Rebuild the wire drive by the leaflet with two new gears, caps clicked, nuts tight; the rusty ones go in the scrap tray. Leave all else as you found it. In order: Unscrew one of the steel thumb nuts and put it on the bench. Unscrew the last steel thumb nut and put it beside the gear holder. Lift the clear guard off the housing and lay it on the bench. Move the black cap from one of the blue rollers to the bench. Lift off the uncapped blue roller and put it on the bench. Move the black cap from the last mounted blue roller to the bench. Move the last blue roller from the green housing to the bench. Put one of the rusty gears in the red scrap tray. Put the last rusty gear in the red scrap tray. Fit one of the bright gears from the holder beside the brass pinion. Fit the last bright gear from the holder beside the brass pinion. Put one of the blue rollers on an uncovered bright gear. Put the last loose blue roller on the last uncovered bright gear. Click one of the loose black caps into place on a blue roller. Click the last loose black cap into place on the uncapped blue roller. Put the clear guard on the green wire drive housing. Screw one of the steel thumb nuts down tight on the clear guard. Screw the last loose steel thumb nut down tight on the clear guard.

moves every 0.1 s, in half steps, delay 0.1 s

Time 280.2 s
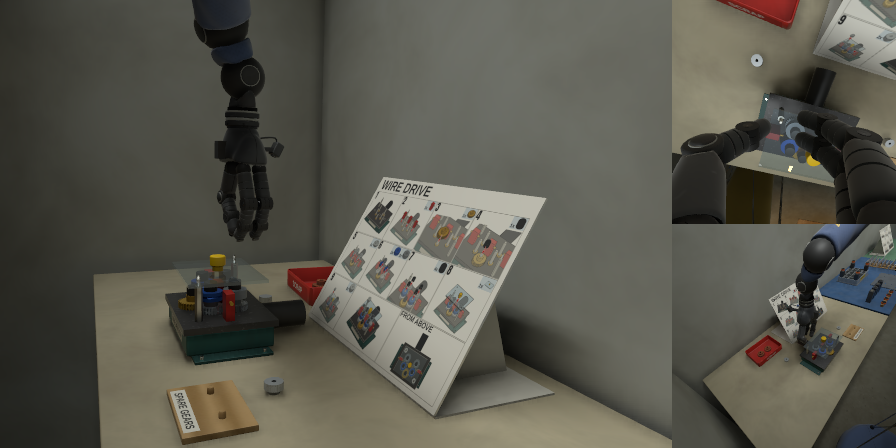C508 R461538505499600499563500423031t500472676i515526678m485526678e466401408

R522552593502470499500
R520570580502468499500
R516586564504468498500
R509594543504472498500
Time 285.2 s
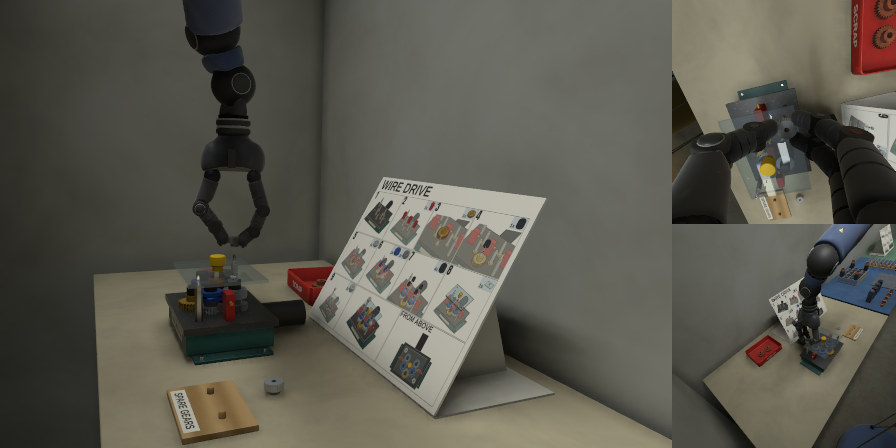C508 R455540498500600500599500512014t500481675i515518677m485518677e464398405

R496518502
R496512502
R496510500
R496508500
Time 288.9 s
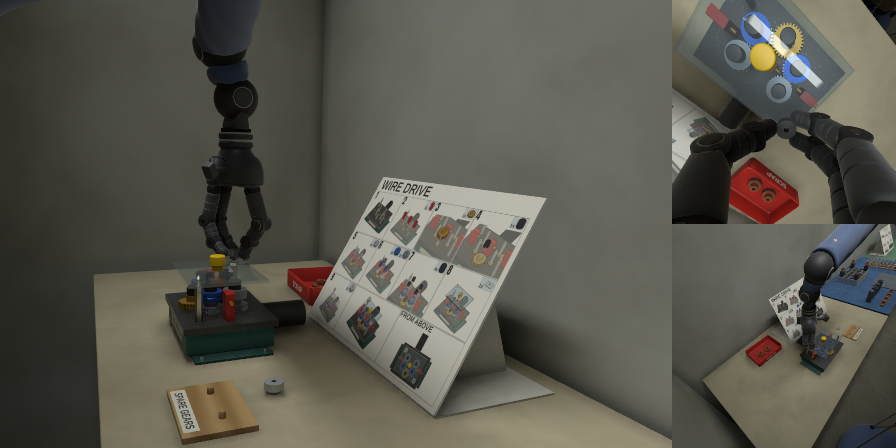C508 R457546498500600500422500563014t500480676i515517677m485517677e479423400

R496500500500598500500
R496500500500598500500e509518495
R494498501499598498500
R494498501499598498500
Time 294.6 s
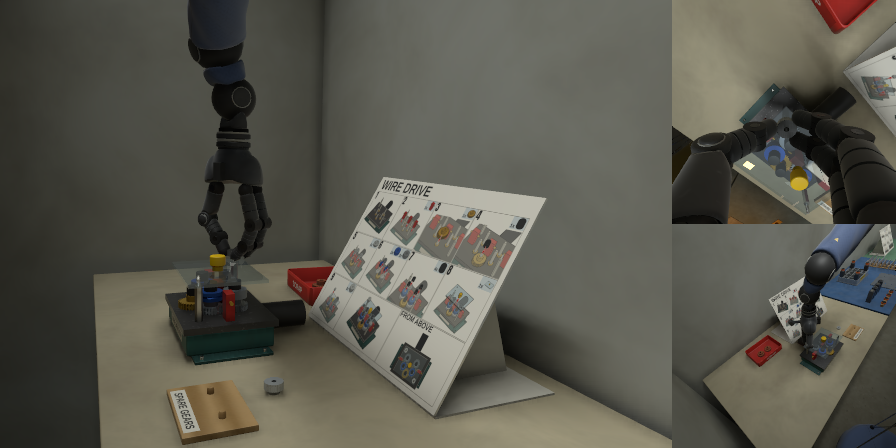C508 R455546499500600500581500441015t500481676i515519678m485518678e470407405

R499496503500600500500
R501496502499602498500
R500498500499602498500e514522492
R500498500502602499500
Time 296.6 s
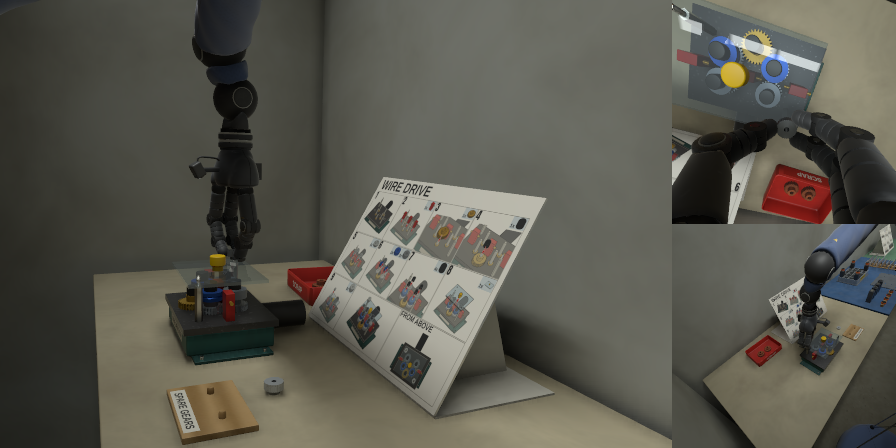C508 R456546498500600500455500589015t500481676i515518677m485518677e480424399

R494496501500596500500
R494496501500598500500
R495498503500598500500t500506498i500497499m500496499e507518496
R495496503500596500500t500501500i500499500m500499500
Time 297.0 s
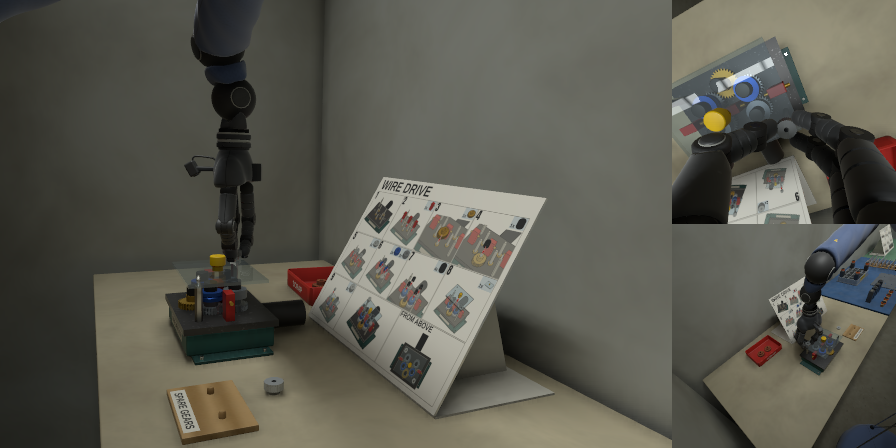C508 R456546498500600500524500597015t500481676i515518677m485518677e481427399

R495496503500586500500t500499500i500501500m500501500
R496498502500548500500t500498500i500503500m500502500
R496498502500502500500
R497498499500454500500e496492500
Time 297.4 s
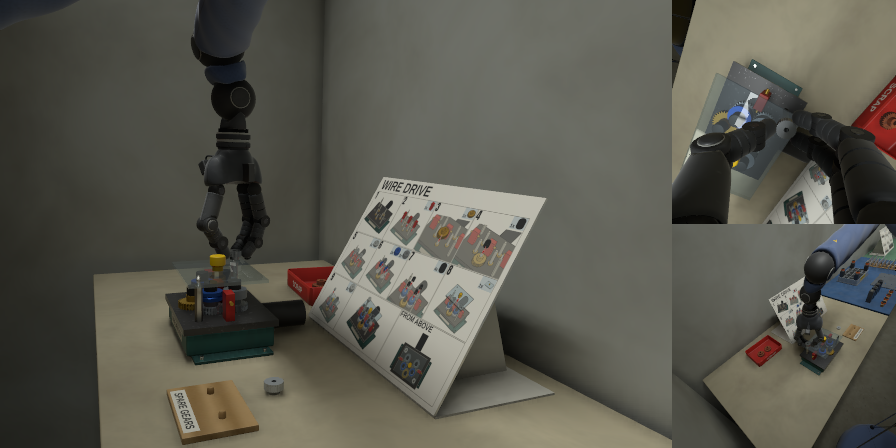C508 R456546498500600500565500576019t500479676i515520678m485520678e482429399

R499496498500422500500
R500496500500406500500e494486497
R500498500500404500500
R501498502500402500500i500499500e494488501
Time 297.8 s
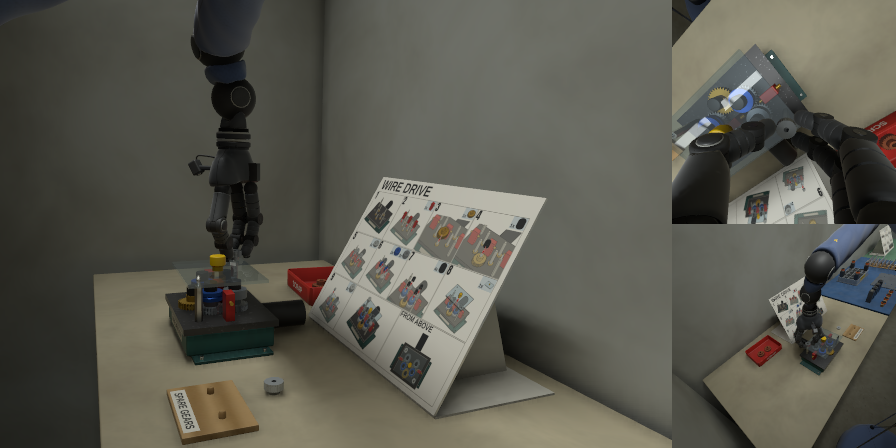C508 R456546498500600500515500599020t500478676i515521678m485521678e481425399

R501498502500404500500
R499498503500404500500e494486501
R498498501500404500500
R499496503500404500500
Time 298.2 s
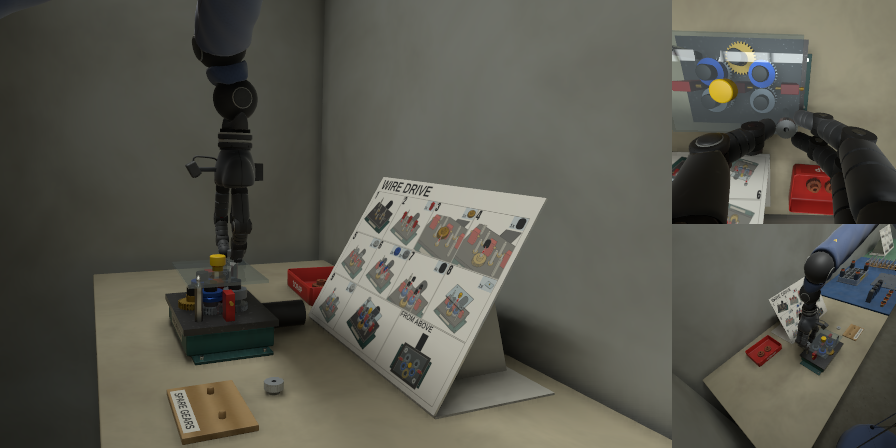C508 R456546498500600500447500585020t500478676i515521678m485521678e479422399

R499496503500402500500e494486501
R499498503500402500500
R497496504500402500500e491484505
R497498504500402500500
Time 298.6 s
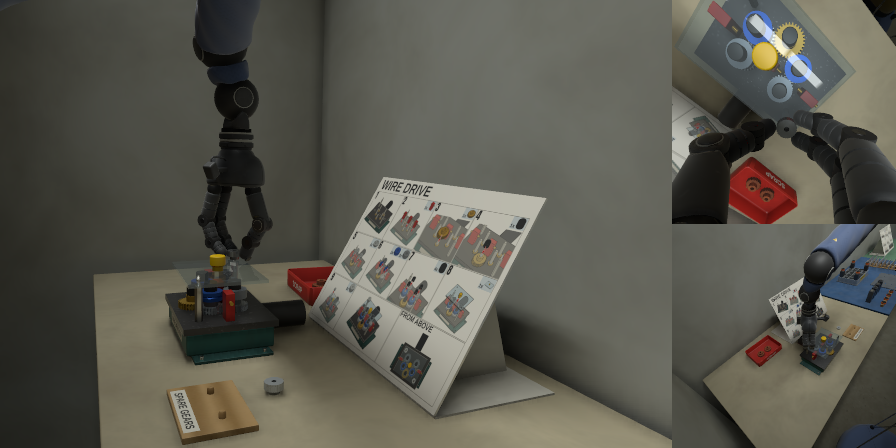C508 R457546498500600500405500530020t500478676i515521678m485521678e477419400

R497496504500400500500e491484505
R496498502500398500500
R496498502500400500500e491484505
R496498502500400500500t500499500i500501500
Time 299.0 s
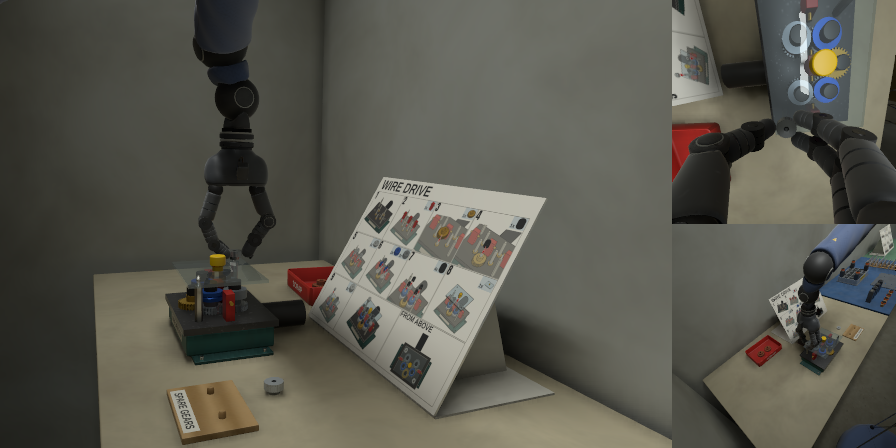C508 R457546499500600500409500458020t500478676i515521678m485521678e475415402

R496496505500400500500e491482505
R495498503500400500500
R495498503500398500500e491482505
R494498501500400500500m500501500
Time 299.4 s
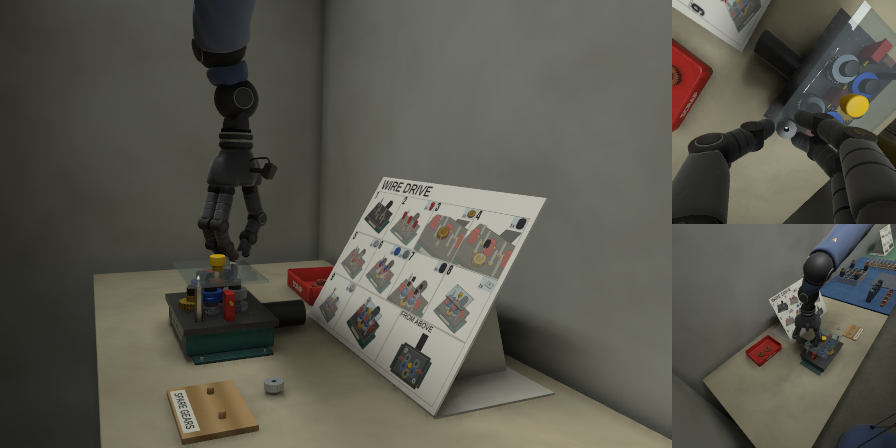C508 R456546499500600500461500408021t500477676i515521678m485521678e473411404

R496496500500400500500t500499500e488482504
R496496500501398502500
R494496501501398502500m500501500e488482504
R495498498500400500500
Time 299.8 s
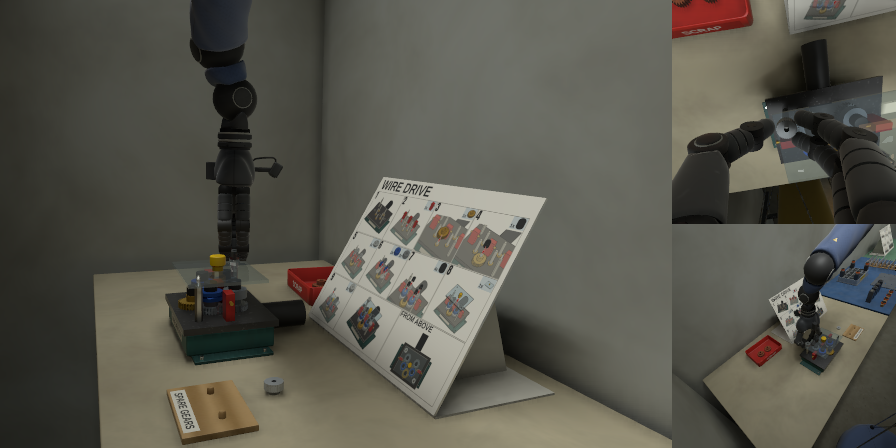C508 R456546499499600500534500406023t500477676i515522678m485521678e470406405

R496496500500400500500i500501500
R496498497500400500500e488484504
R496498497500400500500
R496498497500398500500e485482506
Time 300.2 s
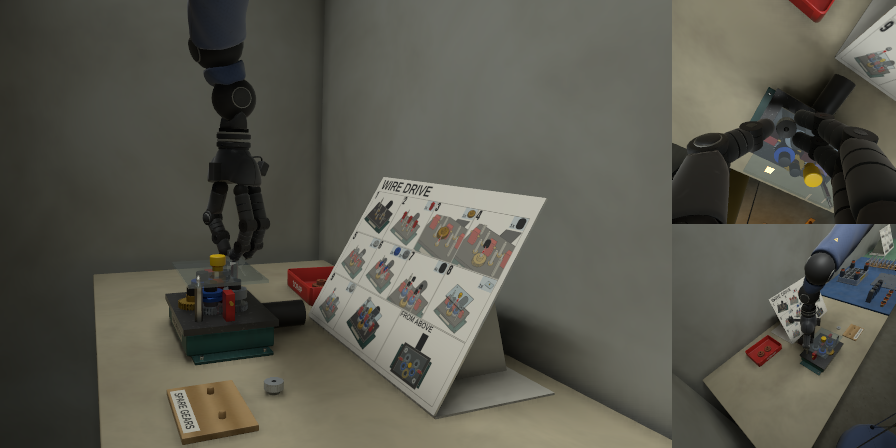C508 R455546499500600500583500444023t500477676i515522678m485522678e468403406

R497498499500398500500
R497496499500402500500t500502500i500498500m500498500e487482505
R497496499500426500500t500505500i500495500m500495500
R498498501500458500500
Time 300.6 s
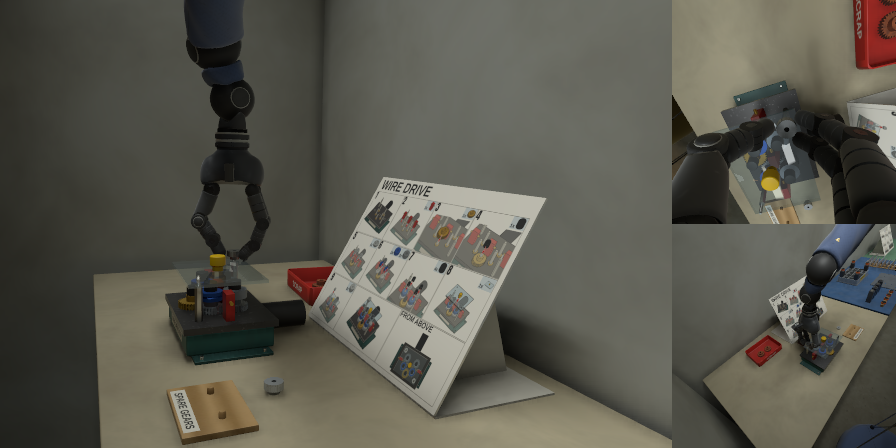C508 R455546498500600500598500521022t500478676i515522678m485521678e464398408

R498498501500482500500t500505500i500495500m500499500
Rt500502499i500498499m500498499
Rt500507497i500495498m500495498
Rt500508497
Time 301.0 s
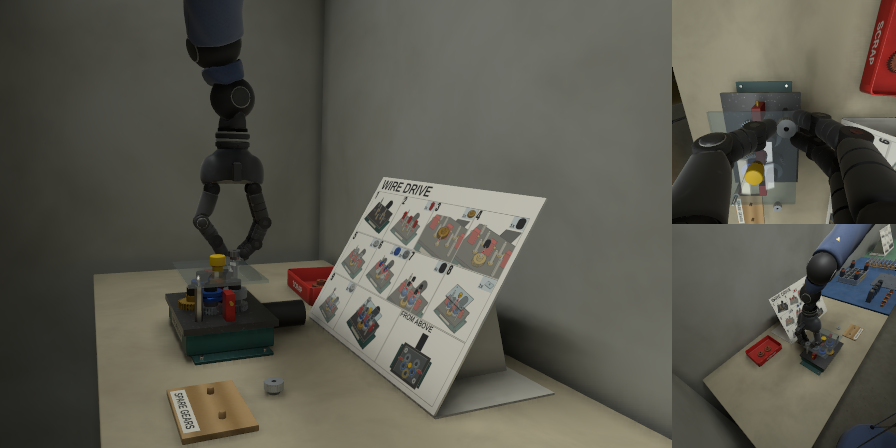C508 R455546498500600500594500534016t500480677i515519678m485519678e464398408

Rt500508497i500494498m500494498
R498498501500510500500
R496498502500522500500
R496498502500550500500e510512497
R497498504500580500500
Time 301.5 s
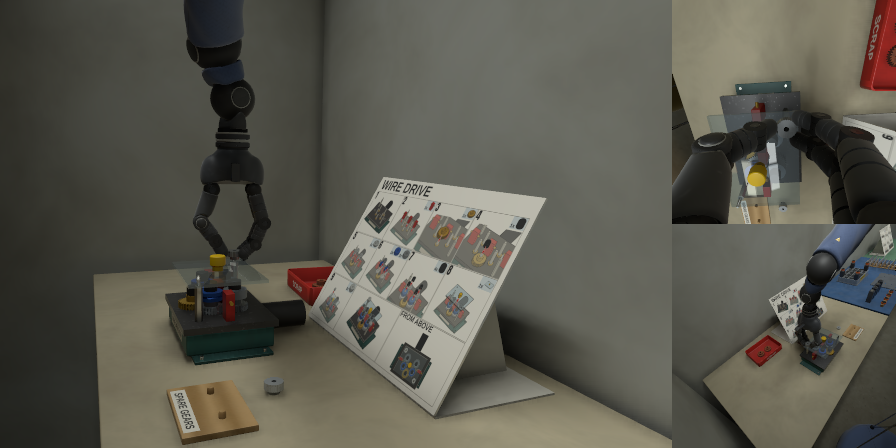C508 R455546498500600500597500523015t500481676i515519678m485518678e465399408

R497498504500598500500t500508497i500494498m500494498
R497498504500600500500t500509497i500493498m500493498e516524492
R499498503499600498500t500511496i500491497m500492498
R499498503499602498500
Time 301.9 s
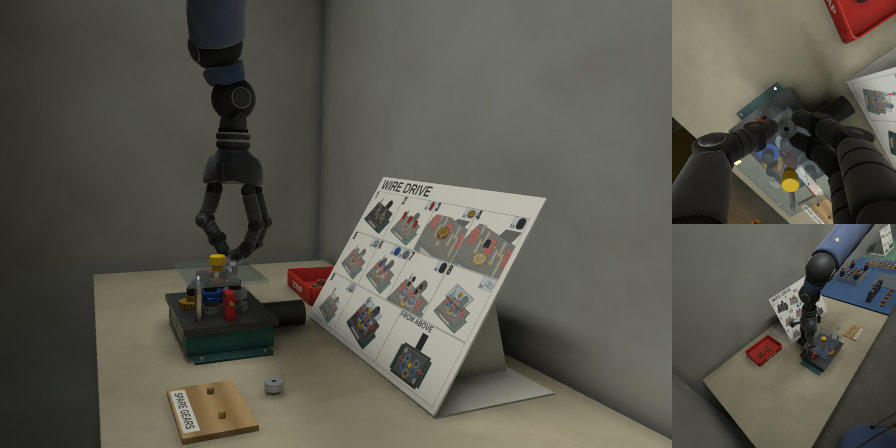C508 R455546499500600500589500455015t500481676i515518678m485518677e468403406

R499498503500602500500i500492497e518524491
R499498503500602500500
R501498502499602498500
R501498502499600498500e515524490
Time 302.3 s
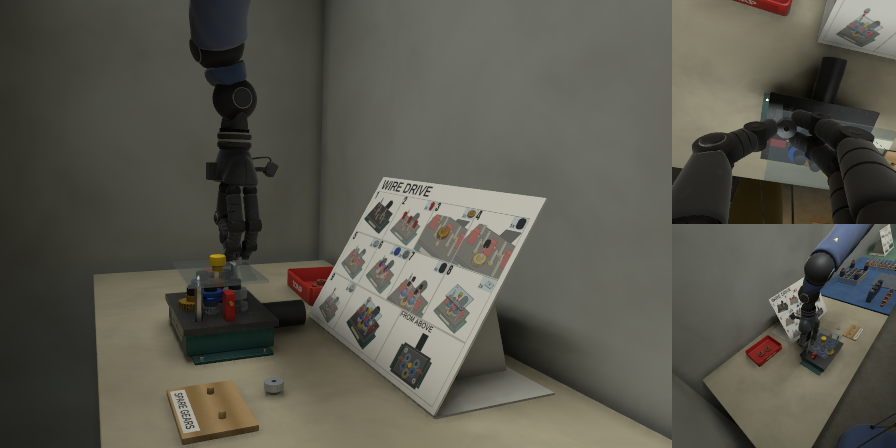C508 R456546499499600500535500406014t500481676i515518678m485517678e471408405

R500498500500602500500
R500498500500600500500e513520491
R500498500499602498500
R499498498499602498500
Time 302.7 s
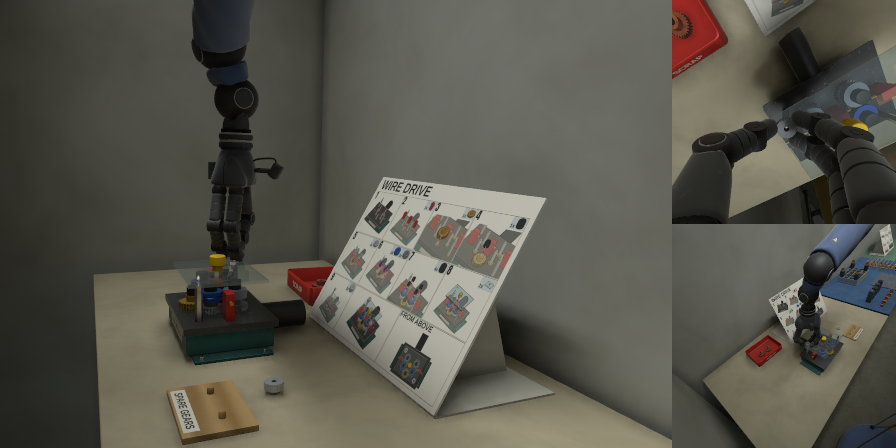C508 R456546499499600500463500407014t500481676i515518678m485517678e474412403

R499498498499600498500e513524491
R499498498499600498500
R499498498499602498500e511518492
R499496498502600499500
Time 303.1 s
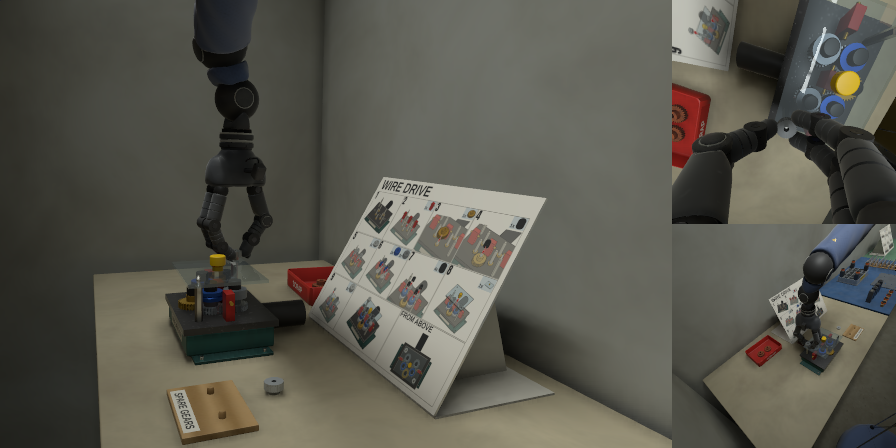C508 R457546499500600500410500456014t500481676i515518678m485517678e476416401

R496498497500600500500e510520490
R496498497500598500500
R495496498499596498500
R495498498499596498500e511518494
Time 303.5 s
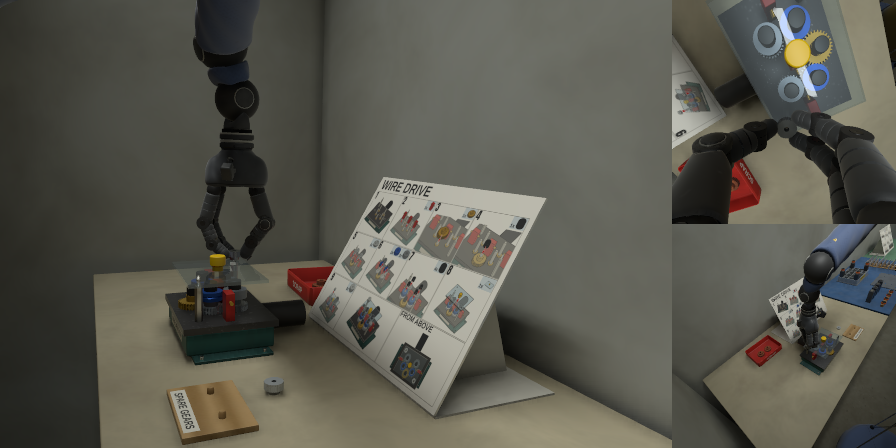C508 R457546498500600501404500527014t500481676i515518678m485517678e478420400

R495498498500598500500
R495496498500598500500e507516496
R495498498500596500500
R494498501500596500500
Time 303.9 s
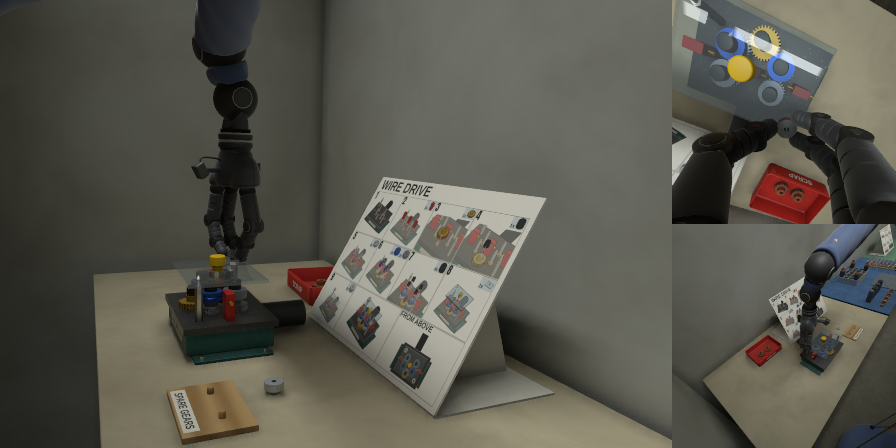C508 R457546498500600500445500583014t500481676i515518678m485518678e480423399

R494498501500594500500e508516498
R494498501500596500500
R494496501500598500500t500510496i500493497
R495498503500598500500t500504498i500497499m500497499e506518499
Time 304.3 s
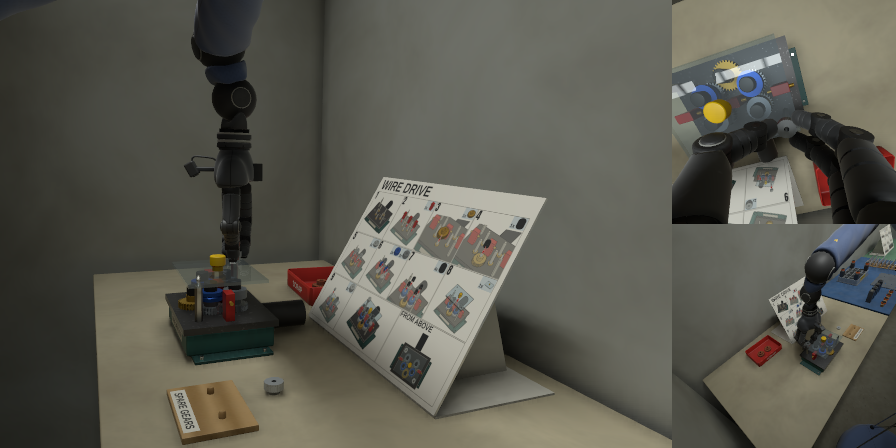C508 R456546497500600500511499599014t500481676i515518678m485517678e481427398

R495498503500598500500t500499500i500501500m500501500
R495496503500578500500t500498500i500502500m500502500
Rt500498500i500503500m500503500
R496498502500488500500t500498500i500503500m500502500
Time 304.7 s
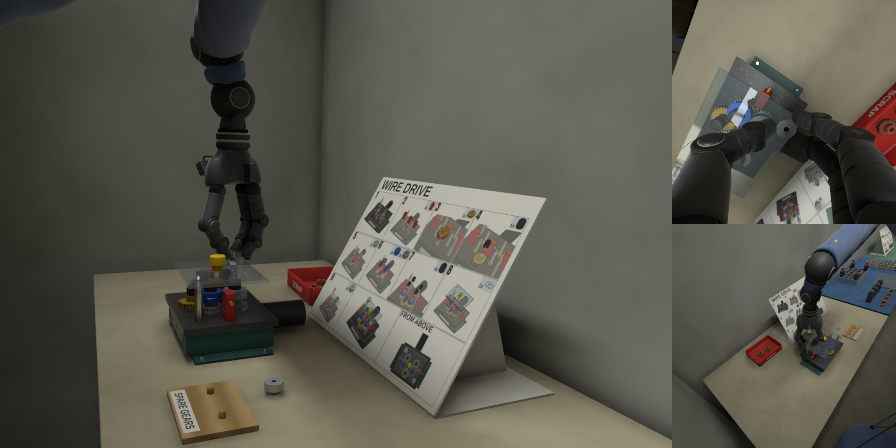C508 R456546498500600500566500575018t500479677i515520678m485520678e482429398

R498498501498442501500i500502500e496488500
R500498500498414501500i500501500m500501500
R500496500500404500500i500499500
R499498498500402500500t500499500i500499500m500501500e495490496
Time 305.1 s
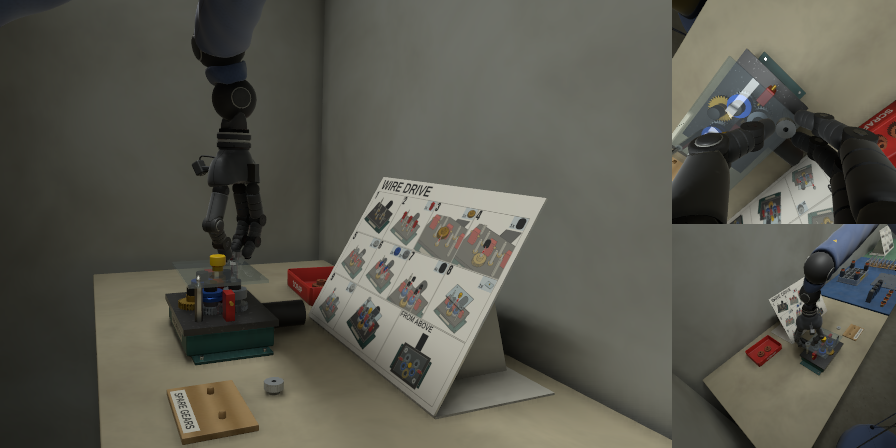C508 R456546498500600500528500596022t500477677i515522678m485521678e481426399

R500498500500402500500i500500501
R499496503500402500500i500501500e494484501
R499498503500404500500
R499498503500404500500e494486501
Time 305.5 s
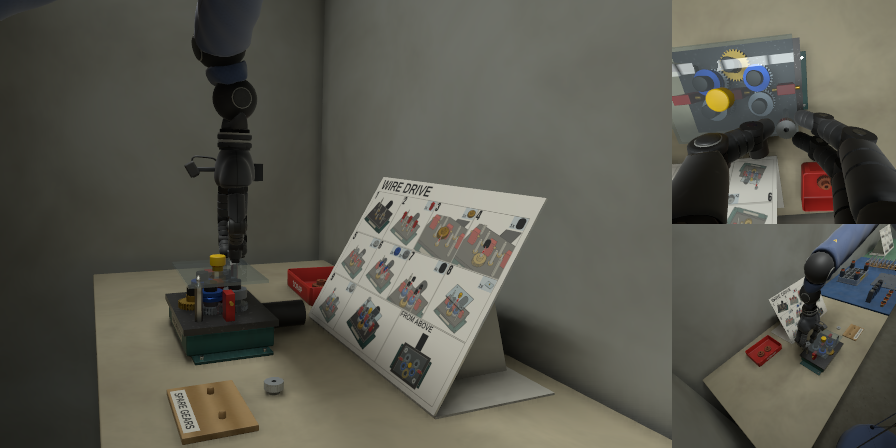C508 R456546498500600500458500591023t500477677i515522678m485522678e480423399

R499498503500404500500
R499496503500402500500e493486499
R499496503500404500500
R497496504500404500500e493486504
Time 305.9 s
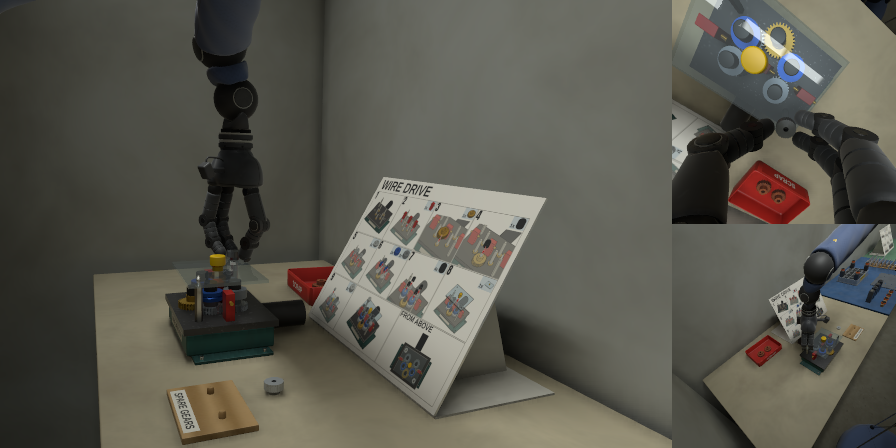C508 R457546498500600500409500542023t500477677i515522678m485522678e478420400

R497498504500400500500
R496498502500400500500e492484502
R496498502500398500500
R497496504500398500500e491482505
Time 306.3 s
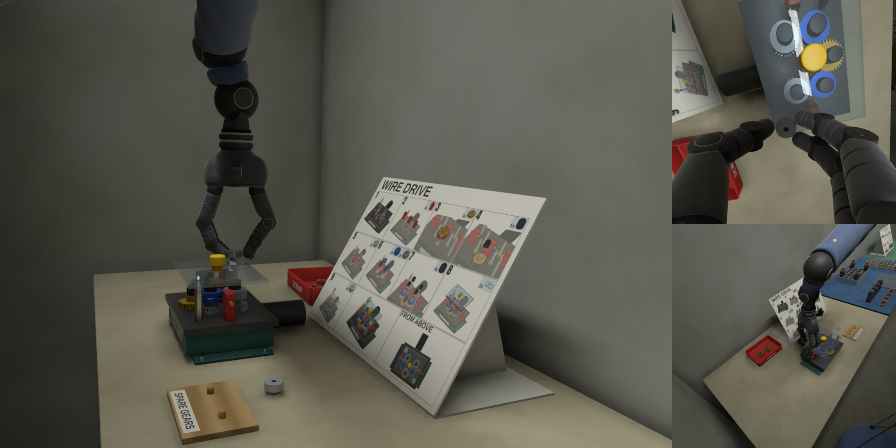C508 R457546499500600500404500471023t500477677i515522678m485522678e476416402

R497498504500400500500
R495496503500400500500e491482505
R494498501500400500500
R495498503500400500500e489484506
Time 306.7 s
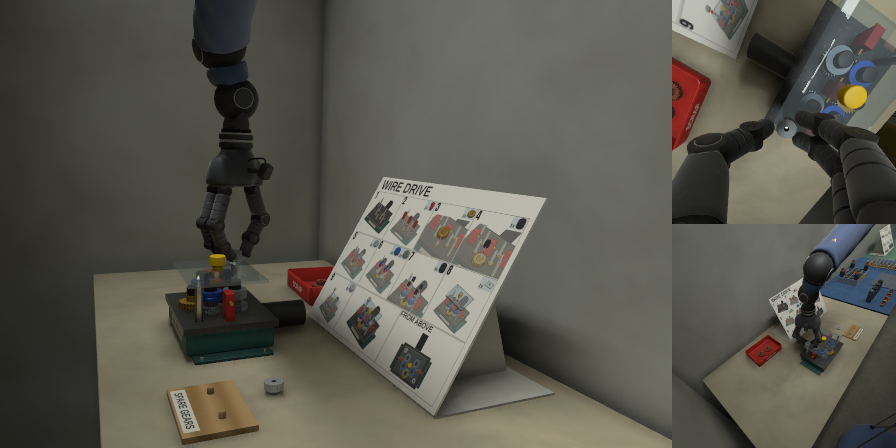C508 R456546499500600500449500414023t500477677i515522678m485522678e474412403

R496498502500400500500
R496496500500398500500e488482504
R493496499501398502500
R493498499501400502500e488484507
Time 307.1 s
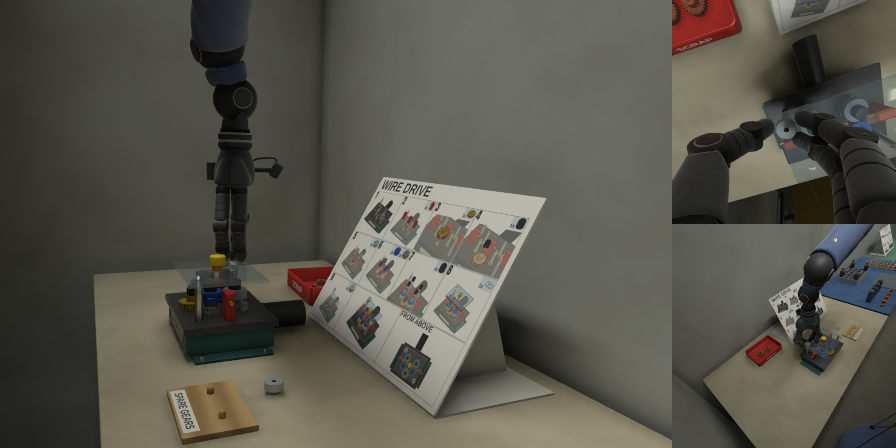C508 R456546499500600500520500402023t500477677i515522678m485522678e471407405

R497498499500400500500
R496496500500400500500
R495498498500400500500e489484506
R496498497500398500500
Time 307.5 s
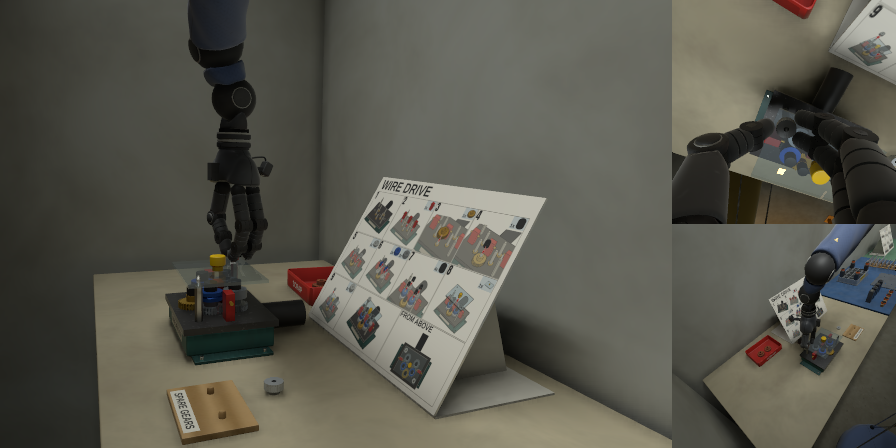C508 R455546499500600500581500441023t500477677i515522678m485522678e468403406

R497496499500400500500e485480506
R497498499500398500500
R497496499500406500500t500505500i500496500m500495500
R499496498500436500500
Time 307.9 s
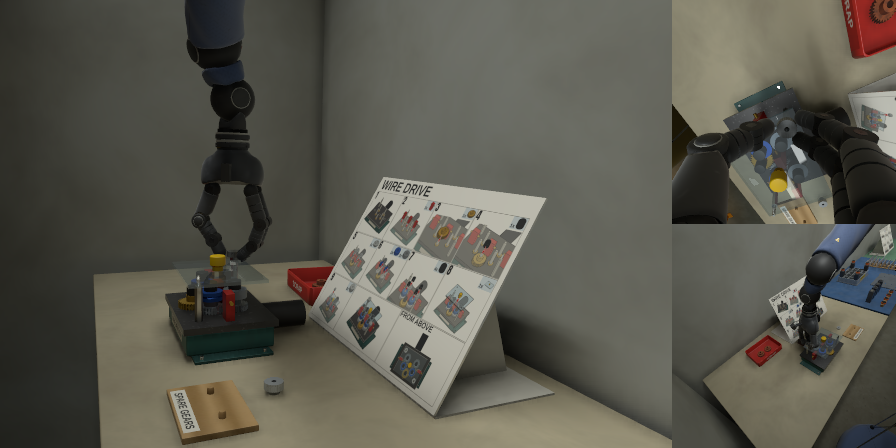C508 R455546498500600500599500511023t500477677i515522678m485522678e465399408

R497498499500466500500t500505500i500496500m500495500e496494502
Rt500500499i500499500m500500499
R498498501t500505498i500497499m500496498
Rt500509497i500494498m500493498
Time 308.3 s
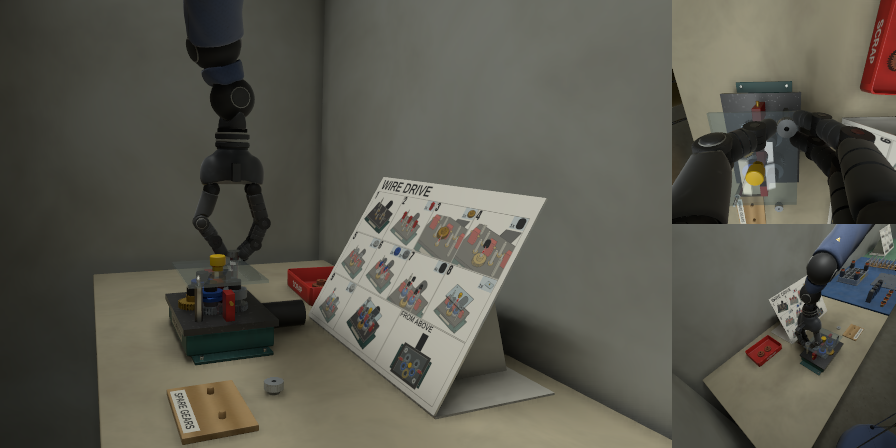C508 R455546498500600500594500533017t500480677i515520678m485519678e464398408

R498498501500500500500t500512496i500491497m500490497
hold
R496498502500502500500t500512495
R496498502500512500500
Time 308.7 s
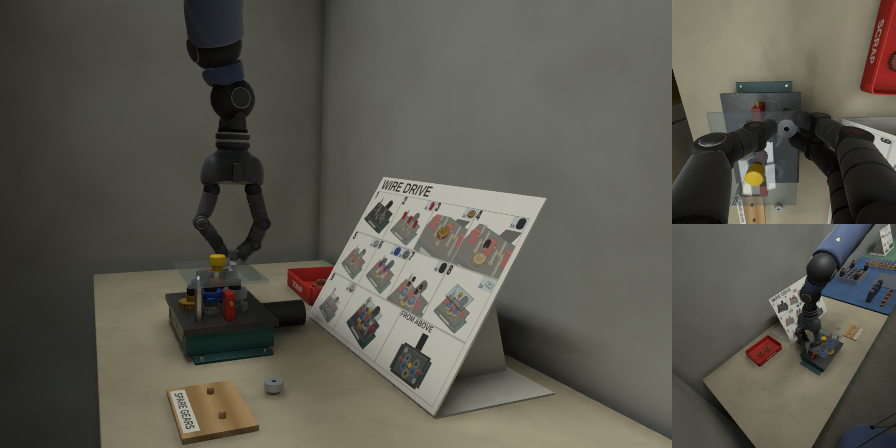C508 R455546498500600500595500532014t500481676i515518678m485517678e464398408

R496498502500528500500
R497496504500558500500t500511496
R497496504500586500500e513520495
R497498504500600500500
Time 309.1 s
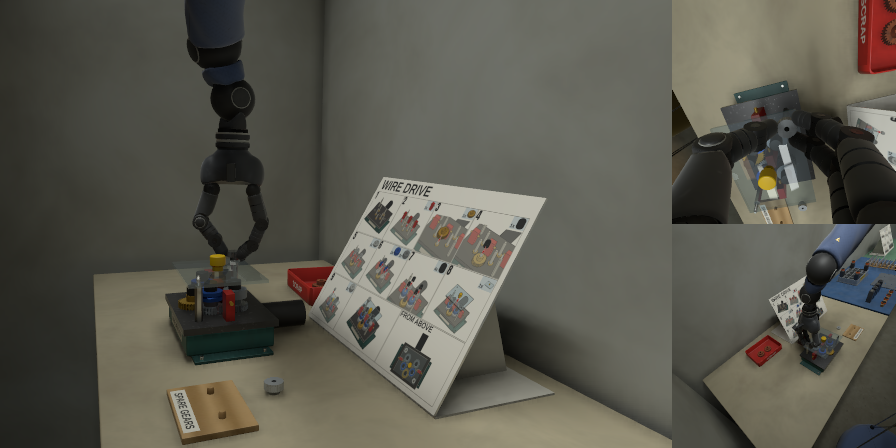C508 R455546498500600500600500493014t500481676i515518678m485517678e466400407

R497498504499600498500
R499498503499602498500e517524493
R499498503500602500500
R499496503500600500500e516522492
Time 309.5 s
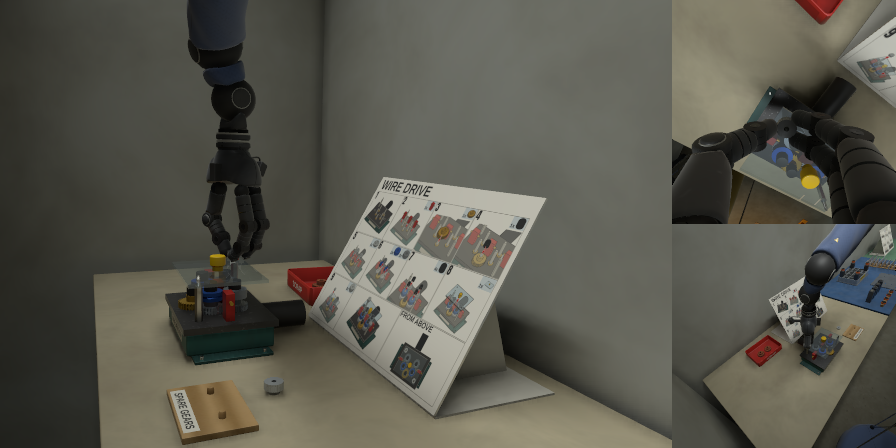C508 R455546499500600500569500428014t500481676i515518678m485517678e469405406

R501498502500602500500
R501498502499602498500e516522492
R501496502499602498500
R500498500499600498500e514522492
